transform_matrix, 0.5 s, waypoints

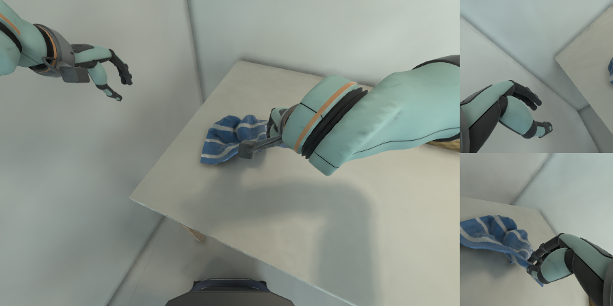R 486 -92 122, 12 -1 -99, 99 -7 12, 0, tips 13 35 103, 19 46 105, 3 46 103. L 588 238 184, 20 -3 -98, -97 15 -21, 34, tips 12 -16 105, 18 -62 105, 4 -63 106. Base. Head 0 34. Camera 257 1 398, 58 0 -81, 0 -100 0
right matrix: 0.075 0.990 0.121 0.486 0.997 -0.075 -0.009 -0.092 0.000 0.122 -0.993 0.122; gripper: 0.000; thumb: 0.013 0.035 0.103; index: 0.019 0.046 0.105; middle: 0.003 0.046 0.103
left matrix: -0.158 -0.966 0.204 0.588 -0.988 0.154 -0.031 0.238 -0.001 -0.207 -0.978 0.184; gripper: 0.034; thumb: 0.012 -0.016 0.105; index: 0.018 -0.062 0.105; middle: 0.004 -0.063 0.106
base: 0.000 0.000 0.000
head: -0.001 0.600

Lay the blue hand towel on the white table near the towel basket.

right matrix: -0.006 0.992 0.128 0.487 1.000 0.007 -0.001 -0.092 -0.002 0.128 -0.992 0.123; thumb: 0.014 0.046 0.098; index: 0.017 0.037 0.101; middle: 0.003 0.044 0.103
left matrix: -0.195 -0.968 0.155 0.567 -0.981 0.193 -0.030 0.184 -0.001 -0.158 -0.987 0.150; gripper: 0.032; index: 0.018 -0.061 0.105; middle: 0.004 -0.062 0.106
head: -0.001 0.601
